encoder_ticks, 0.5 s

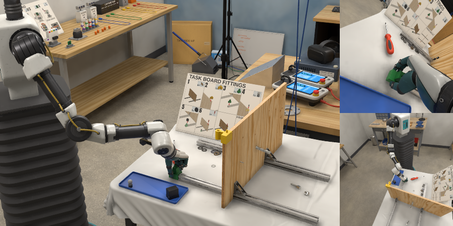R joints 17 23 67 51 -61 -53, 489 -346 776, 1 0 -100, 81 59 1, 28, tips 16 25 124, 25 68 125, 7 68 124, -10 42 56, -22 41 51. Torso joints 438. Base. Camera -102 -1890 1853, 32 84 -44, 93 -37 -3
2245,2308,2812,2627,1357,1441,28,16,25,124,25,68,125,7,68,124,-10,42,56,-22,41,51,438,0,0,2048

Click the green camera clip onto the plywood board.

2228,2314,2850,2620,1345,1467,13,20,67,105,21,46,117,5,48,116,-11,42,56,-21,41,51,438,0,0,2048
